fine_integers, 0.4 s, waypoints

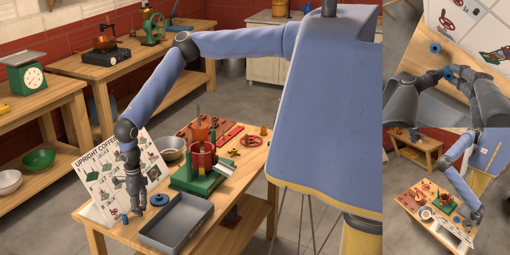R 685 162 40, 0 0 -100, 45 -89 0, 9, tips 0 -16 176, 15 16 178, -15 15 178. Base. Camera -177 1094 1057, 47 -75 -47, -86 -50 -6
68501,16216,3989,30556,7285,30,860,0,-1564,17578,1517,1619,17800,-1517,1472,17765,0,0,0

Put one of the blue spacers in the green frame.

66223,9660,16702,30366,7262,177,0,0,-413,17059,1517,541,17422,-1517,632,17480,-1,-5,1
